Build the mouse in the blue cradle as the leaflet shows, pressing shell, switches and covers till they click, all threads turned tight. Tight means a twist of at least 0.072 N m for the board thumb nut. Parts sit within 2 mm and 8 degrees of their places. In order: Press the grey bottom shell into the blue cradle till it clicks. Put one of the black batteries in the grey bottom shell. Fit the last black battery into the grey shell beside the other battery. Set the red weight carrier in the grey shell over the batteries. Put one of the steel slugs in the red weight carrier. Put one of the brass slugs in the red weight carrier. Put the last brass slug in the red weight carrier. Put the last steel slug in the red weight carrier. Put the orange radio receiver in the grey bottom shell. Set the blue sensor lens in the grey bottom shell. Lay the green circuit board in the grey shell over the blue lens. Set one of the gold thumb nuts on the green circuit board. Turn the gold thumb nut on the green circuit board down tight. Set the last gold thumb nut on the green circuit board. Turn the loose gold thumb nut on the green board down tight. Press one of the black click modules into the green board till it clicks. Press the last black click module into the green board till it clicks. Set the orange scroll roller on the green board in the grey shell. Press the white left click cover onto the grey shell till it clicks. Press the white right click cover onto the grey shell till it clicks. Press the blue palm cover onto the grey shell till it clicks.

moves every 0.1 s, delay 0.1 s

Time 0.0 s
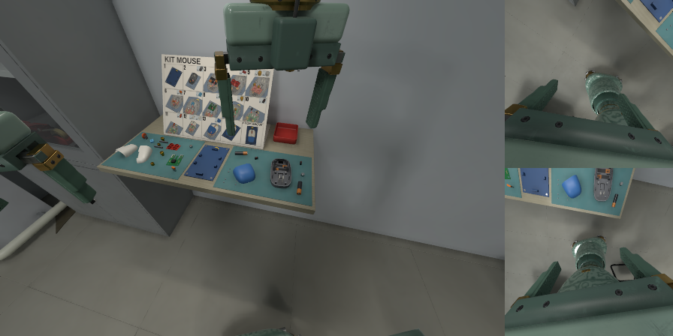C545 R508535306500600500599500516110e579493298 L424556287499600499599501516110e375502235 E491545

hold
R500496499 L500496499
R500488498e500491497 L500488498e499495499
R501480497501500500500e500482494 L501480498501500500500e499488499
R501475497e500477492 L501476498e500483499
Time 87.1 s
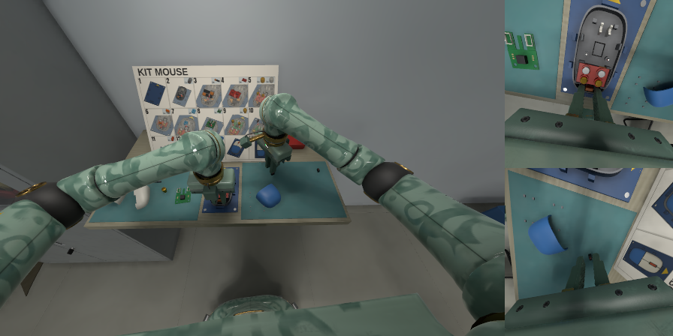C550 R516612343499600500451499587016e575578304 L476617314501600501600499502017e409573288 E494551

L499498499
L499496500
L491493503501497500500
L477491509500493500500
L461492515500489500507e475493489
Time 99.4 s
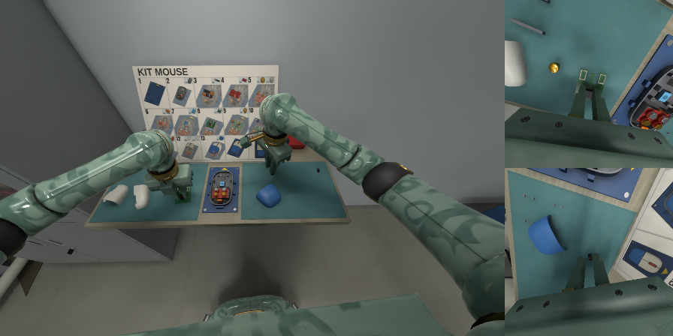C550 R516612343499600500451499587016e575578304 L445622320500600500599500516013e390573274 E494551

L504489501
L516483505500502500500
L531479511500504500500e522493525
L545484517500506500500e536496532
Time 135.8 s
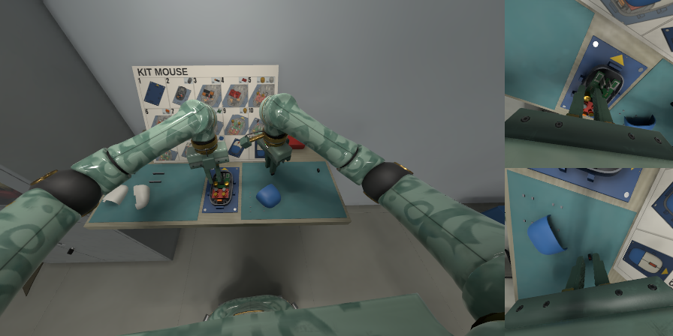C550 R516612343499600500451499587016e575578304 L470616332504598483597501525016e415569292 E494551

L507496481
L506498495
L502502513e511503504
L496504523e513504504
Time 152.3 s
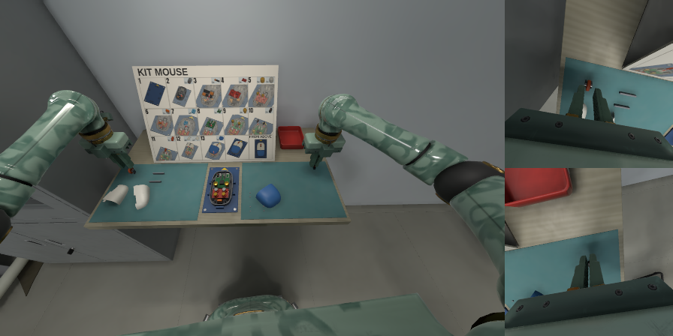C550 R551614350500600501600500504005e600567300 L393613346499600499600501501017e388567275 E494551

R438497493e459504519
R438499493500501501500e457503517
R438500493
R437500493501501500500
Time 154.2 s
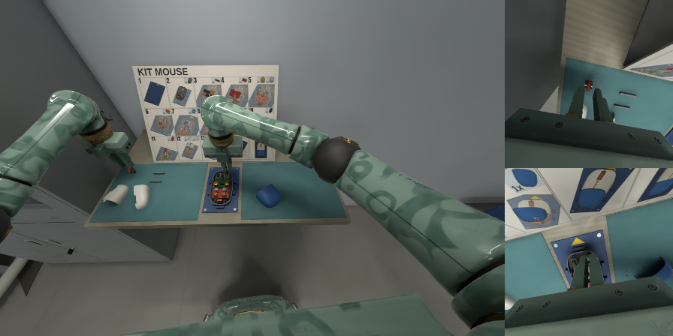C550 R480613342499600500600501500005e544565309 L393613346499600499600501501017e388567275 E494551

R499505499499501500500 L500508500501499500500
R500507499 L500509500
R501506499 L500507499
R500504499 L500504499
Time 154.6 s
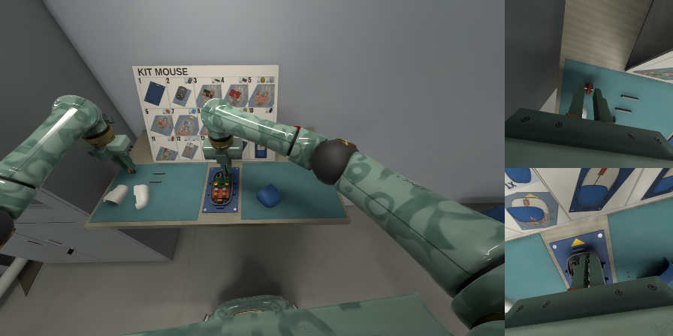C550 R479616342499600499600501499005e544566309 L393617346499600500600501502017e388569274 E494551

R500502499
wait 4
R500502499
R500504499
R500507499
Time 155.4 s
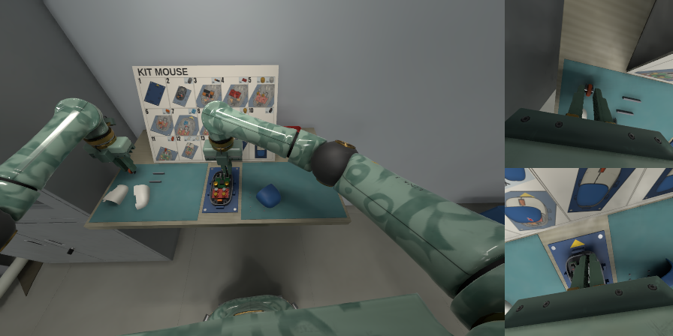C550 R479617342499600499600501499005e543566309 L393618346499600500600501502017e388569274 E494551

R501510499
R500510499
R500511499
hold
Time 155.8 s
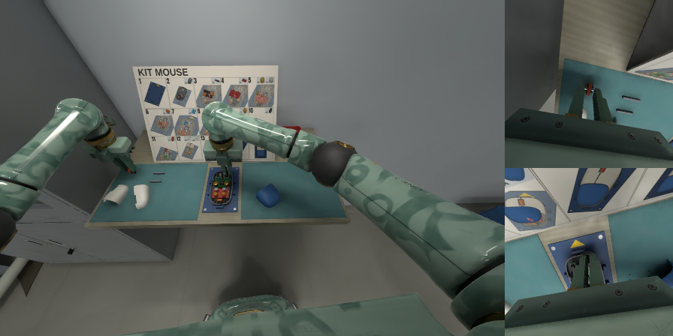C550 R479617343499600499600501499005e543567309 L393618346499600500600501502017e388569275 E494551

hold
hold
R501507499
R500503499
R500500499
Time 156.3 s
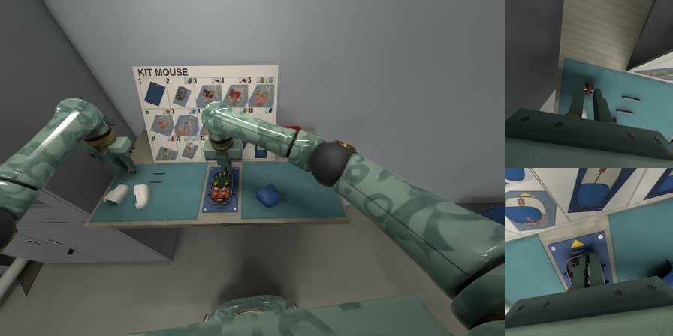C550 R479617342499600499600501499005e543566309 L393618346499600500600501502017e388569274 E494551

R500498499
hold
hold
hold
hold
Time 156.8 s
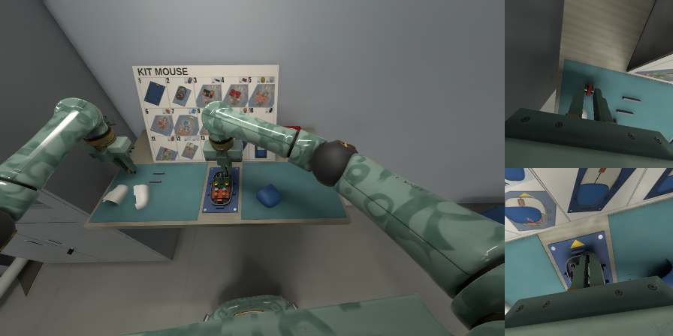C550 R479617342499600499600501499005e544566308 L393618346499600500600501502017e388569274 E494551

hold
R500498499500500500510 L501499500500500500490
R500498499500500500507
L500500499
L500500499500500500497
hold
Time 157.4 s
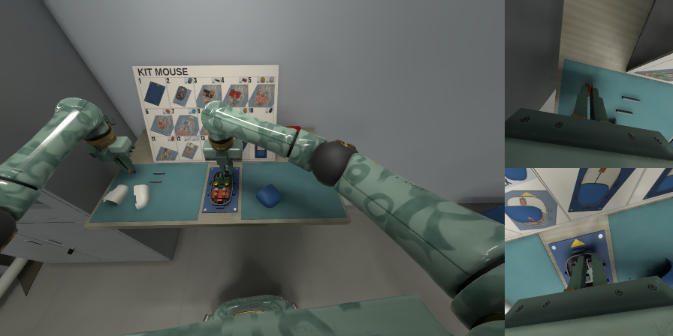C550 R479617342499600499600501499012e544566309 L393618346499600500600501502006e388569274 E494551

hold
L500500500500500501506
hold
L500500499500500500500
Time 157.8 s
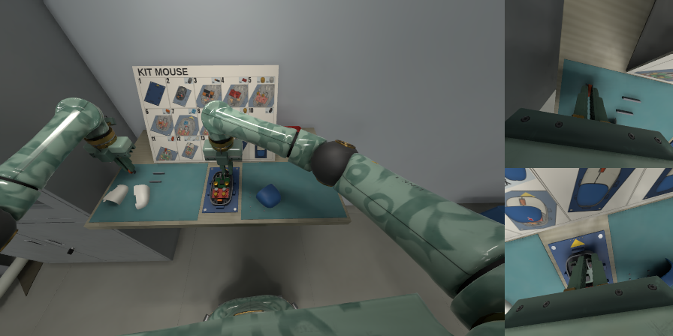C550 R479617342499600499600501499012e544566309 L393618346499600500600501502006e389569275 E494551

hold
hold
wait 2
R500496499 L500496500
R502491498500499500500 L501491500
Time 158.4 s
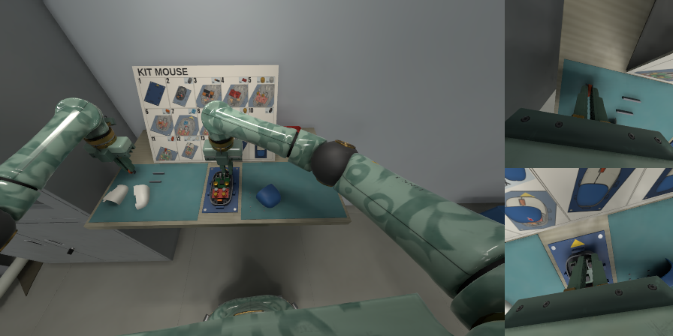C550 R479616342499600499600501499012e544566309 L393617346499600500600501502006e388569274 E494551

R511487495500495500500 L506484499
R521485489500490500500 L515481498
R537488481500484500500 L535483496
R551495475500478500540 L551490495
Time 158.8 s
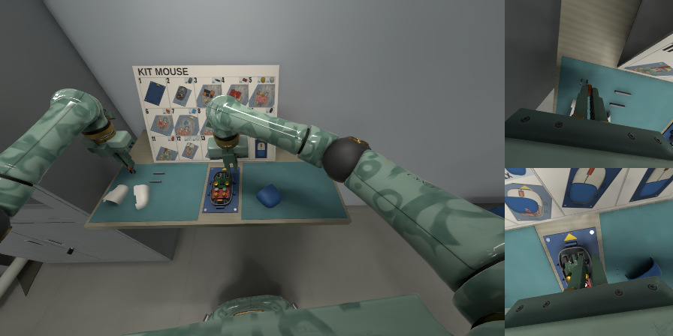C550 R489611338499600500599501514012e556566311 L401611346499600500600501502006e388567276 E494551

R557499473499475500540e561512494 L559497495
R558500472499474499540 L562499494e516506512
R553500474500476499530 L564499494e520506515
R545500478500479499500 L565500494e522503517
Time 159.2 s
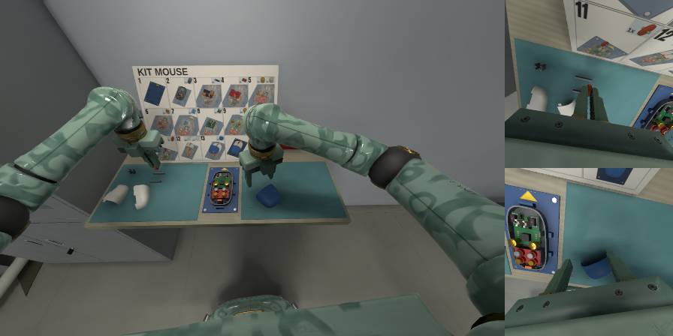C550 R512611327498600501587501549081e581570306 L428610343499600500600501502006e395568281 E494551

R529500486499487499500 L563499494e525501518
R515500492499493499500 L563499494e529501519
L563499494e532501519
L562500494e534501518
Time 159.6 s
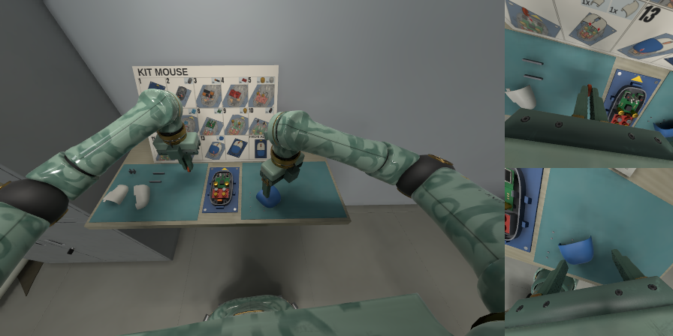C550 R520611323499600501580500560081e589571303 L455610340499600500600501502006e407569289 E494551

R501500500 L555499495e533499515
L546499495e529499512
L528499496e519500506
L513500498e508501502
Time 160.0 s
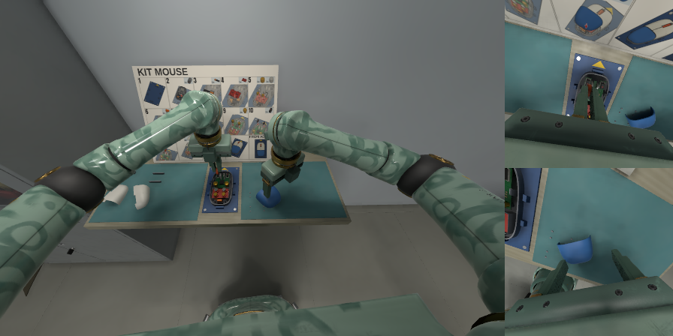C550 R521611323499600501580500560081e589571303 L475610338499600500600501502006e420568294 E494551

hold
L500500500
hold
hold
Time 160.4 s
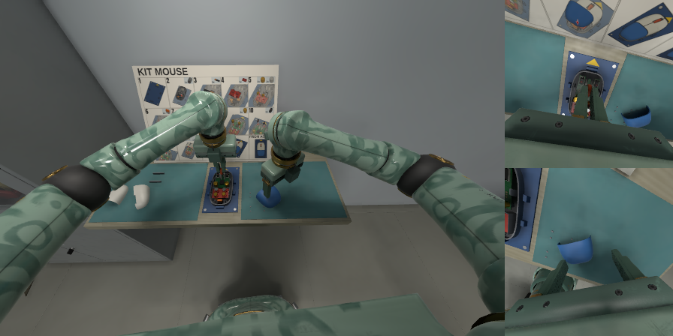C550 R521611323499600501580500560081e589571303 L476610338499600500600501502006e420568295 E494551

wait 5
L499502499500500499500
L499504499500500497500
L500506499
L500508499500500498500
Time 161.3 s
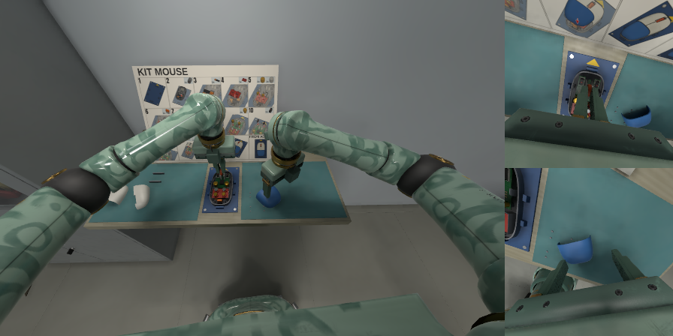C550 R521611323499600501580500560081e589571303 L476612338502600500600498502006e420570294 E494551

L500508499
L500507500
hold
L500501499
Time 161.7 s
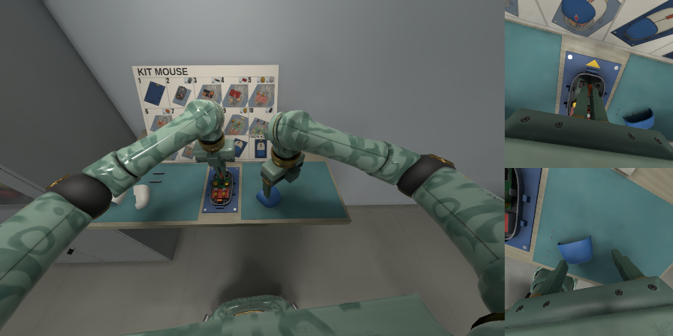C550 R521611323499600501580500560081e589571303 L476615338503600500600497502006e420572293 E494551

hold
hold
hold
L500500500500500500510
L500500500500500500506
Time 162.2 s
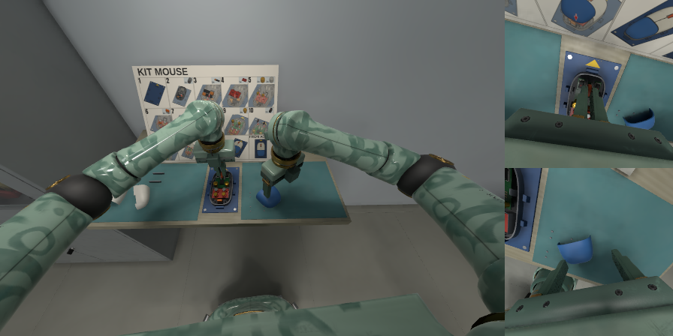C550 R521611323499600501580500560081e589571303 L476615338503600500600497502012e420572292 E494551

hold
L500499499
L500498499
L500496500
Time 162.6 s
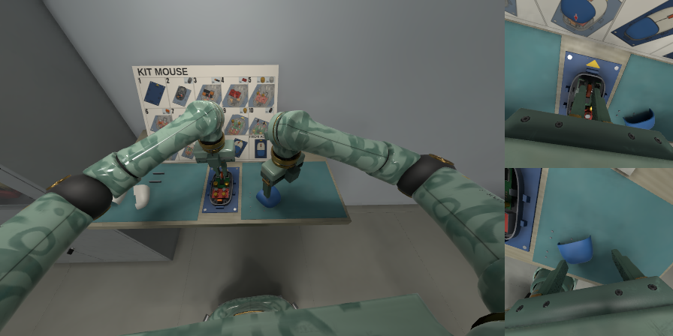C550 R521611323499600501580500560081e589571303 L476615338503600500600497502012e420572292 E494551

L498494499500501501500
L496493498500503501500
L485495495501512500500
L468498490501525500500
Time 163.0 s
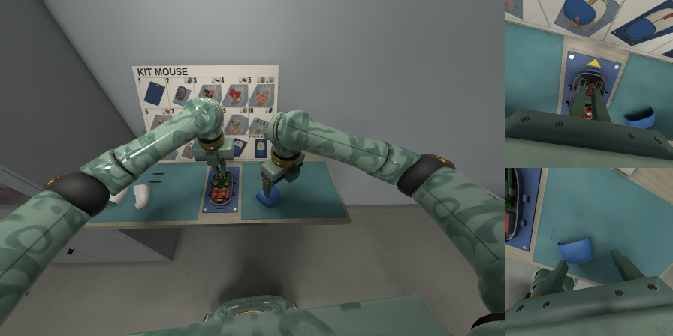C550 R521611323499600501580500560081e589571303 L474612338502600500600498497012e417571292 E494551

L453499484501536501540e464510478
L445499482501543501540e461511472
L440500481500547501540e460509468
L439500480500548501536e462508465
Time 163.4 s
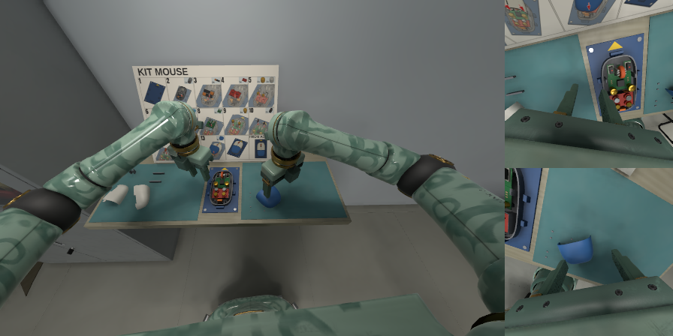C550 R521611323499600501580500560081e589571303 L453612331502600501583499444063e400575280 E494551

L439501480500548501500e466508463
L439501480500548502500e470507462
L443502482500544502500e473502465
L453503485500536501500e477497470
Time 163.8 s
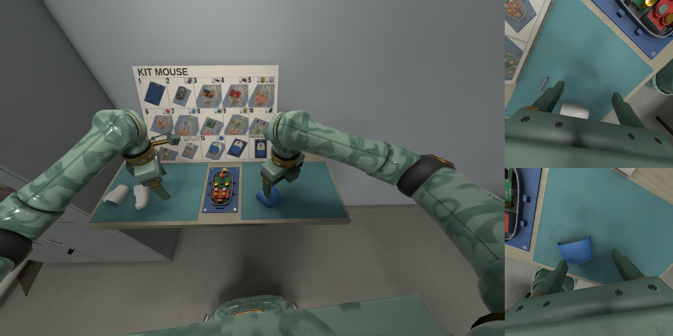C550 R521611323499600501580500560081e589571303 L427612323500600500525500403088e386578264 E494551

L468502489500525501500e486498479
L484501495500513501500
L494500498
hold
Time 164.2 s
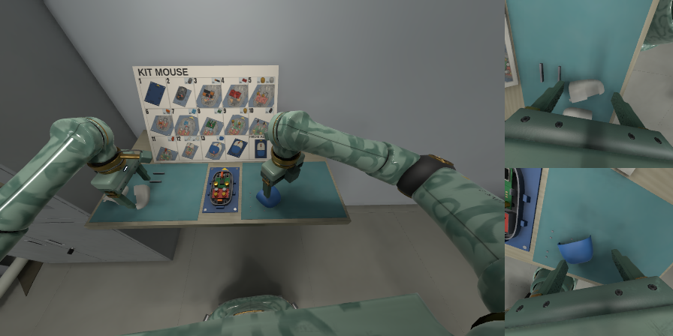C550 R521611323499600501580500560081e589571303 L415613320500600500493500400088e382578258 E494551

L500500500500500500500
hold
hold
L500499499
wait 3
L500503500
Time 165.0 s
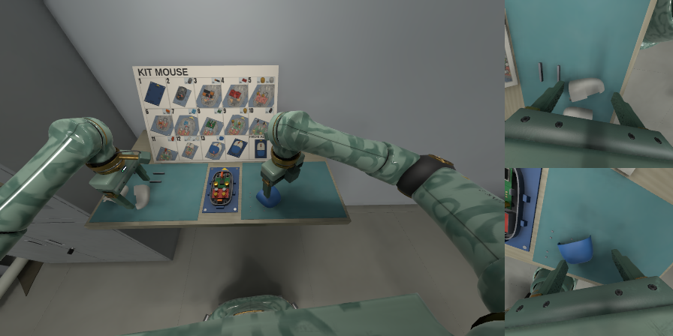C550 R521611323499600501580500560081e589571303 L415613319500600500493500400088e382578258 E494551

L500507500
L501512500
L501515500
L500515499500500501500
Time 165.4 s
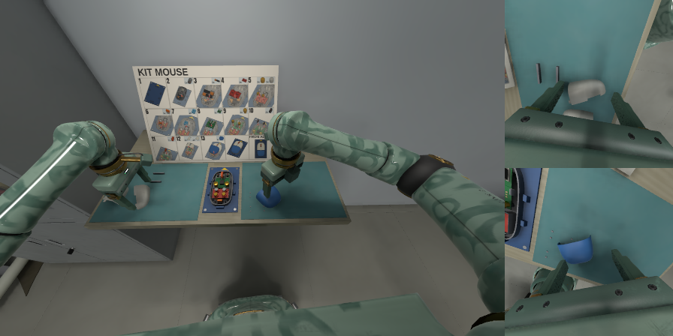C550 R521611323499600501580500560081e589571303 L415617320500600500493500400088e384581257 E494551

L500513499
L500507500
L500503500
hold
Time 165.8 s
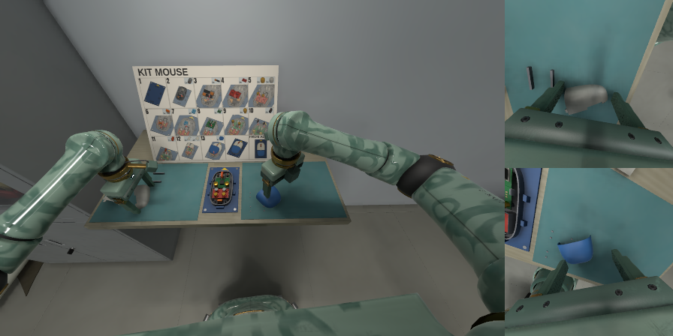C550 R521611323499600501580500560081e589571303 L415622320499600500493500400088e385583256 E494551

L500500499
L500500499500500500487
hold
hold
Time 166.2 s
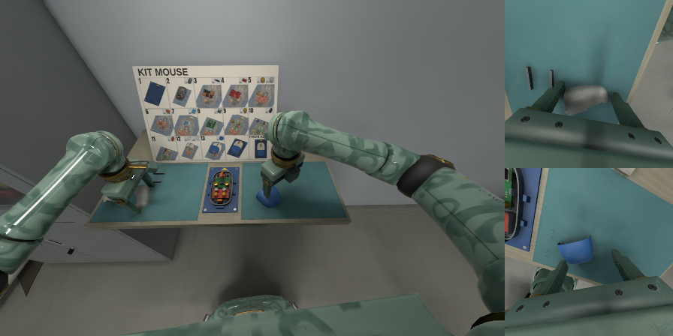C550 R521611323499600501580500560081e589571303 L415622320499600500493500400078e385584256 E494551

L501499500500500500496
hold
hold
L500500499501500500496
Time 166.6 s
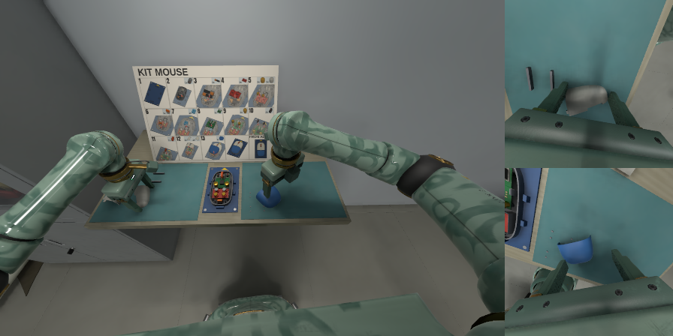C550 R521611323499600501580500560081e589571303 L415622320499600500493500400075e385584256 E494551

L500500499501500500490
L500499500500500500500
L500499500500500500503
hold
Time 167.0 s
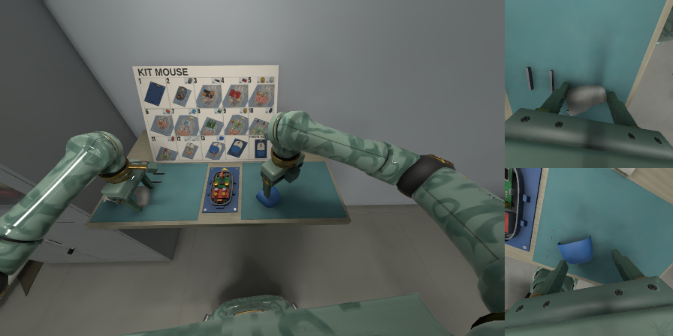C550 R521611323499600501580500560081e589571303 L415622320499600500493500400070e385584256 E494551

hold
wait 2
L501500499
hold
L501499499500499500500
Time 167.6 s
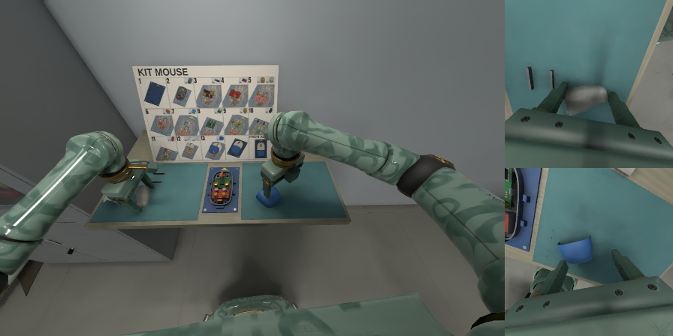C550 R521611323499600501580500560081e589571303 L415622319499600500493500400076e385584256 E494551

hold
hold
L500500499
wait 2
L500495500
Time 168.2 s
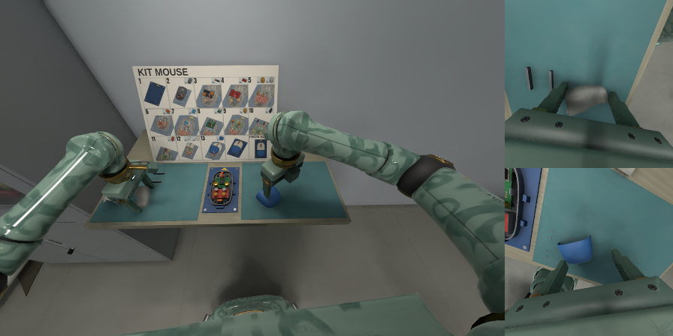C550 R521611323499600501580500560081e589571303 L415622319499600500494500400076e385584256 E494551

L501491500500499500500
L506485502500491500500
L513482504500481500500
L523486507500467500500
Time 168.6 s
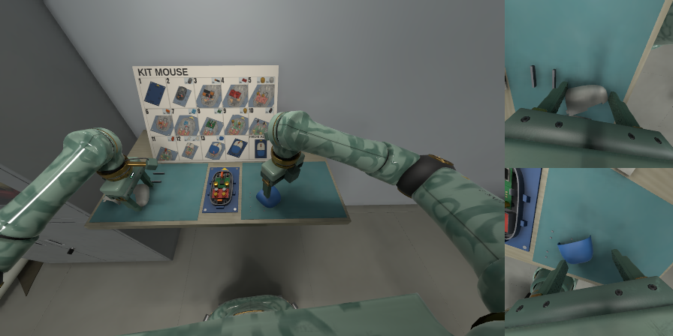C550 R521611323499600501580500560081e589571303 L417618320499600500504501400076e384579260 E494551

L531493509500455499500e509491523
L535497511500449499500e514494525
L536499512500448500500e515494525
L536499512500447500500e517493525
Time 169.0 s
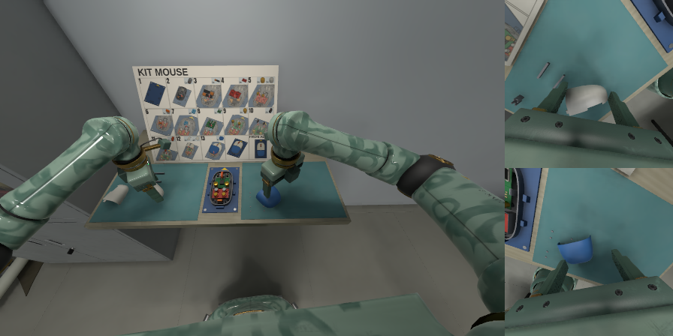C550 R521611323499600501580500560081e589571303 L431615324499600500566501425076e389575270 E494551

L535499511501448499500e517493524
L536498511501447499500e519492524
L536499511500447499500e521492523
L536499511500447499500e523491523
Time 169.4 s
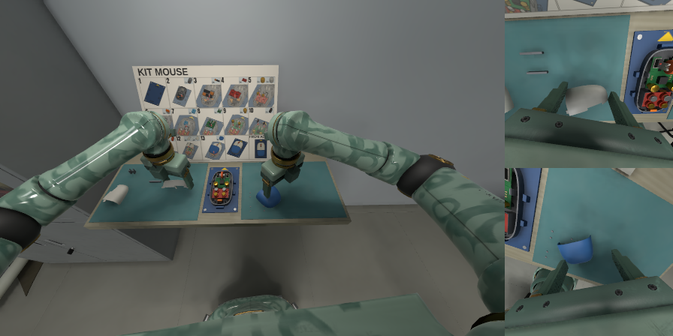C550 R521611323499600501580500560081e589571303 L444615329499600501599501485076e395573278 E494551

L536499511501448500500e523491521
L535499511501448500500e524491520
L534499510501449499500e525492518
L528499508501458499500
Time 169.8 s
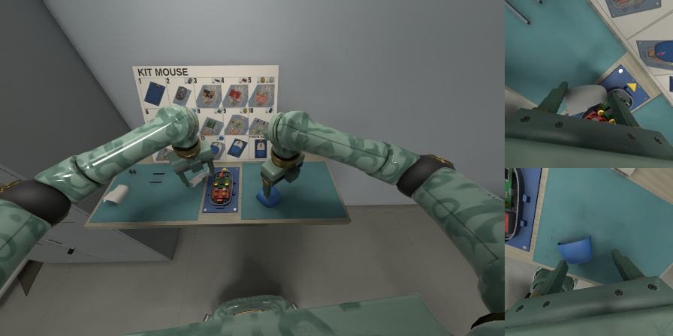C550 R521611323499600501580500560081e589571303 L462615334498600500573501568076e408568290 E494551

L522499506501468499500
L512499504500482499500
L505499501500493499500
L501499500500499500497
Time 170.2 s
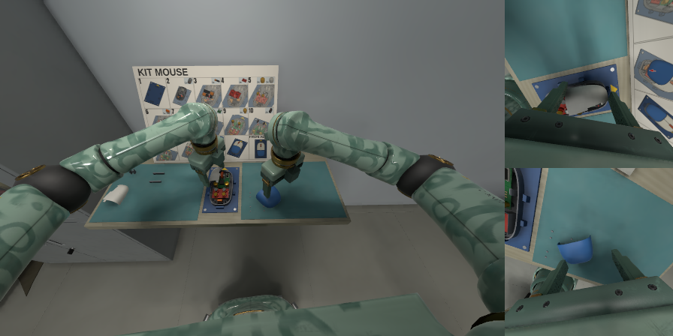C550 R521611323499600501580500560081e589571303 L470615337499600500541500591077e413566293 E494551

hold
L499499499500500500505
hold
hold
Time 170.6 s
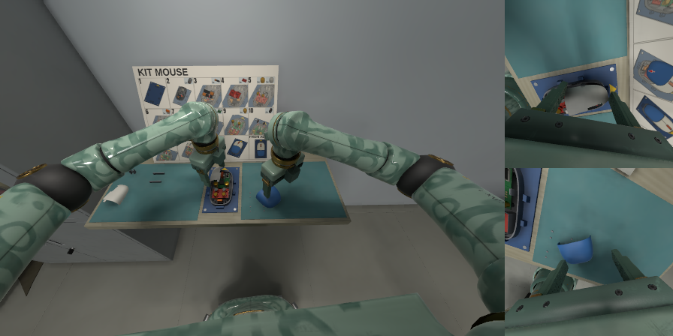C550 R521611323499600501580500560081e589571303 L470615337499600501540500592078e413566293 E494551

L500500500
hold
hold
L501499499
hold
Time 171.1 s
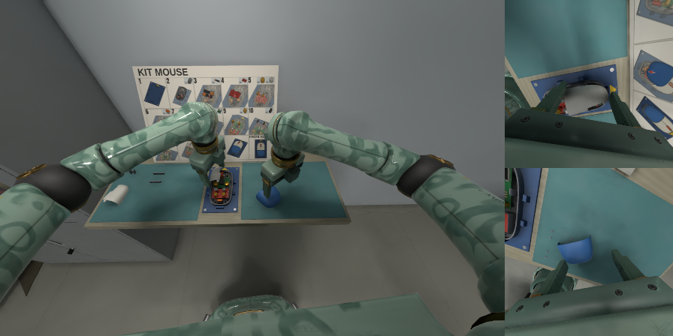C550 R521611323499600501580500560081e589571303 L470615337499600500540500592078e413566293 E494551

L500501498500501500500
L500504498
L500506499
L500507500500500500490
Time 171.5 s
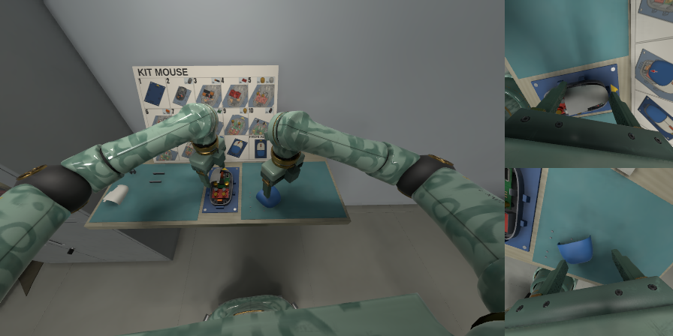C550 R521611323499600501580500560081e589571303 L470616337499600500541500591078e413566293 E494551

L500506499
L500505500
L500503500
hold
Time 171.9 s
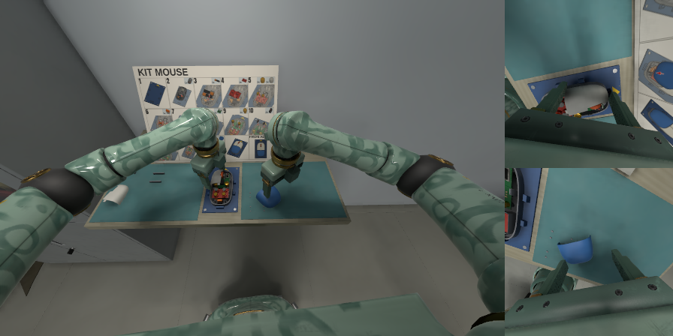C550 R521611323499600501580500560081e589571303 L470618337499600500541500591078e414568293 E494551

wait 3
L500503500
L500505500
L500508500
L500511500
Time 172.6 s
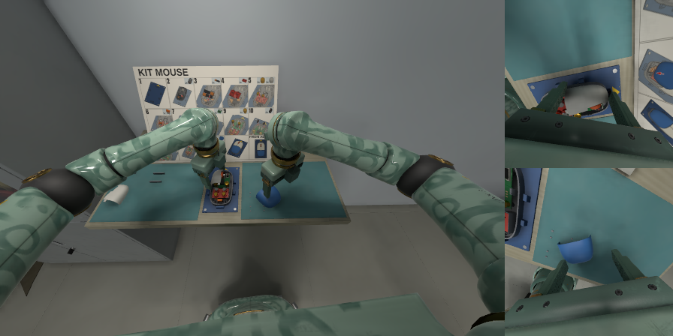C550 R521611323499600501580500560081e589571304 L470619337499600500541500591078e414568293 E494551

L500513500
L500514500
hold
hold
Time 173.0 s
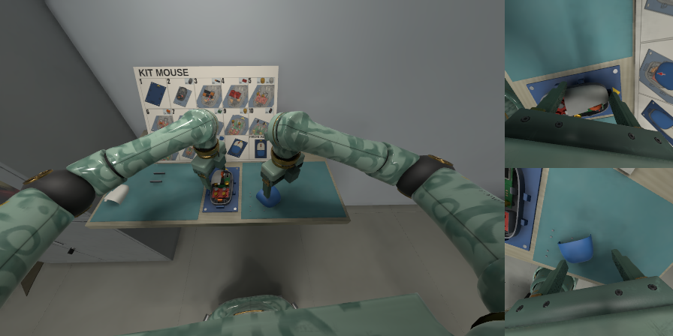C550 R521611323499600501580500560081e589571304 L470619337500600500541500591078e414569293 E494551

hold
L500508500
L500504500
L500500500
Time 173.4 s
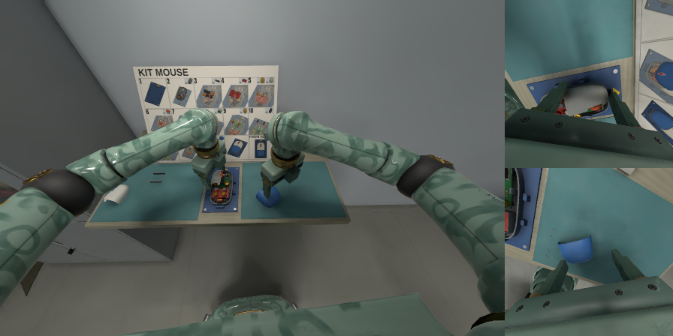C550 R521611323499600501580500560081e589571303 L470619337499600500541500591078e414568293 E494551

L500498500
hold
L501497500
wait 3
L500497500500500500510
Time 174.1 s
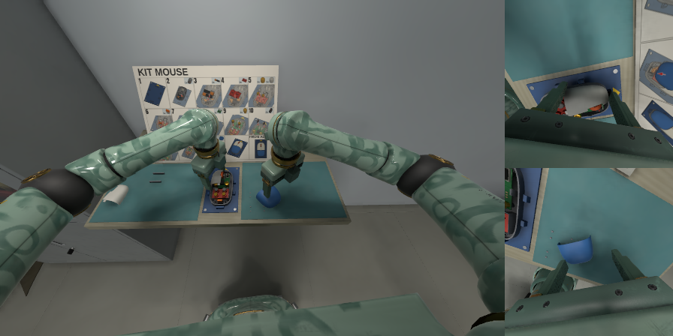C550 R521611323499600501580500560081e589571303 L470619336499600500541500591078e413568292 E494551

L500497500500500500505
hold
hold
L500498499
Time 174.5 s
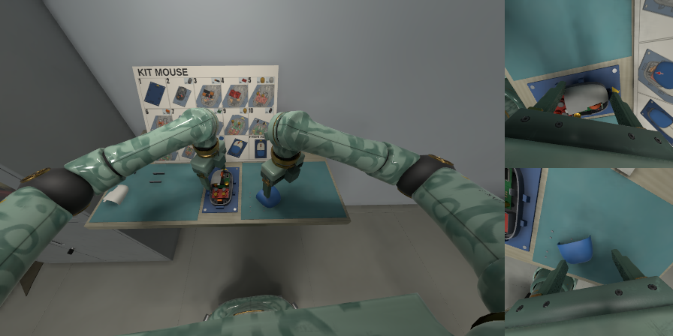C550 R521611323499600501580500560081e589571303 L470618337499600500541500591083e413568292 E494551

L500495499
L500490500
L500484500e499494502
L495485498500505500500
